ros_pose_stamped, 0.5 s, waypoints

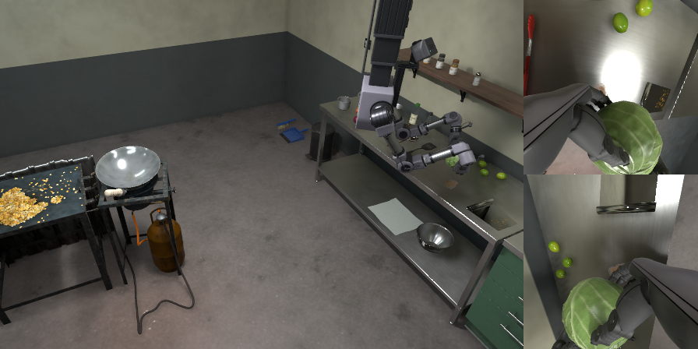R 566 -56 313, 3 99 -14, 20 -15 -97, 89, tips 14 -4 124, 25 98 125, 5 101 125, -15 98 121, -37 91 108. L 566 55 311, 3 -99 -15, -20 -16 97, 89, tips 14 -1 125, 26 -103 124, 5 -107 123, -16 -101 121, -38 -93 108. Base. Camera -116 -2190 1595, -20 78 -59, 97 26 1
right_pose: {position: {x: 0.5663, y: -0.0565, z: 0.3128}, orientation: {x: -0.753, y: -0.068, z: -0.078, w: 0.650}}
right_gripper: {position: 0.0885}
right_thumb: {thumb_x: 0.0143, thumb_y: -0.0039, thumb_z: 0.1242}
right_index: {index_x: 0.0252, index_y: 0.0984, index_z: 0.1252}
right_middle: {middle_x: 0.0050, middle_y: 0.1007, middle_z: 0.1246}
right_ring: {ring_x: -0.0153, ring_y: 0.0976, ring_z: 0.1209}
right_little: {little_x: -0.0374, little_y: 0.0915, little_z: 0.1081}
left_pose: {position: {x: 0.5655, y: 0.0551, z: 0.3113}, orientation: {x: 0.756, y: -0.069, z: 0.077, w: 0.646}}
left_gripper: {position: 0.0891}
left_thumb: {thumb_x: 0.0145, thumb_y: -0.0010, thumb_z: 0.1254}
left_index: {index_x: 0.0257, index_y: -0.1027, index_z: 0.1244}
left_middle: {middle_x: 0.0050, middle_y: -0.1074, middle_z: 0.1234}
left_ring: {ring_x: -0.0156, ring_y: -0.1008, ring_z: 0.1205}
left_little: {little_x: -0.0377, little_y: -0.0926, little_z: 0.1078}
base: {forward: 0.0000, left: 0.0000, turn_left: 0.000}

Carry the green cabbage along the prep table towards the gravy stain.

right_pose: {position: {x: 0.5666, y: -0.0459, z: 0.3150}, orientation: {x: -0.746, y: -0.069, z: -0.079, w: 0.658}}
right_gripper: {position: 0.0735}
right_thumb: {thumb_x: 0.0154, thumb_y: 0.0054, thumb_z: 0.1257}
right_index: {index_x: 0.0249, index_y: 0.0933, index_z: 0.1259}
right_middle: {middle_x: 0.0050, middle_y: 0.0943, middle_z: 0.1249}
right_ring: {ring_x: -0.0153, ring_y: 0.0941, ring_z: 0.1218}
right_little: {little_x: -0.0378, little_y: 0.0914, little_z: 0.1081}
left_pose: {position: {x: 0.5657, y: 0.0471, z: 0.3160}, orientation: {x: 0.745, y: -0.070, z: 0.078, w: 0.658}}
left_gripper: {position: 0.0737}
left_thumb: {thumb_x: 0.0152, thumb_y: -0.0029, thumb_z: 0.1256}
left_index: {index_x: 0.0251, index_y: -0.0944, index_z: 0.1268}
left_middle: {middle_x: 0.0050, middle_y: -0.0975, middle_z: 0.1260}
left_ring: {ring_x: -0.0154, ring_y: -0.0952, ring_z: 0.1217}
left_little: {little_x: -0.0381, little_y: -0.0925, little_z: 0.1078}
base: {forward: 0.0424, left: -0.0460, turn_left: 0.000}
